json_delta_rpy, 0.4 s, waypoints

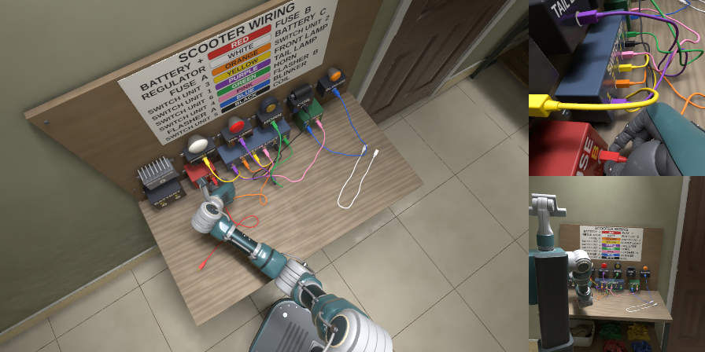R 597 -391 56, 68 -24 -69, -55 -79 -27, 1, tips 14 36 124, 16 59 127, 7 45 62, -10 44 56, -22 42 51. Base. Camera 264 -163 1127, 17 -29 -94, -87 -49 0

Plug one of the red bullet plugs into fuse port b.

{"arm": {"position": {"x": -16.8, "y": 10.3, "z": 9.7}, "grip": 0.13, "thumb": {"thumb_x": 0.0, "thumb_y": -9.6, "thumb_z": 0.0}, "index": {"index_x": -1.0, "index_y": 9.4, "index_z": -1.5}, "middle": {"middle_x": 0.0, "middle_y": -1.5, "middle_z": 3.0}, "ring": {"ring_x": 0.0, "ring_y": -0.5, "ring_z": 2.0}, "little": {"little_x": 0.0, "little_y": -1.0, "little_z": 1.0}}, "base": {"forward": -0.2, "left": -0.1, "turn_left": 0.0}}
